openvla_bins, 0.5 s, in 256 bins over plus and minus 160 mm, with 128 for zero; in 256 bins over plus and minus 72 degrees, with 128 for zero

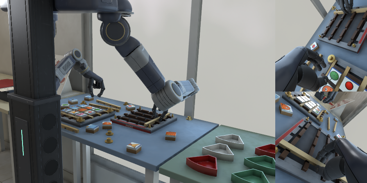R 105 132 1431, -21 92 33, -76 -37 53, 8, tips 15 35 124, 24 58 125, 7 59 125, -11 43 56, -22 42 51. L -223 17 1520, -2 97 23, -92 7 -39, 19, tips 14 -29 125, 24 -64 126, 7 -64 126, -10 -41 66, -21 -39 59. Base. Camera 491, 2 -97 -23

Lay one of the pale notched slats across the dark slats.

131 130 127 122 130 120 0 128 128 128 128 128 128 128 128 128 128 128 128 128 128 128 128 128 128 128 128 128 50 128 128 128 128 128 128 128 128 128 128 128 128 128 128 128 128 128 128
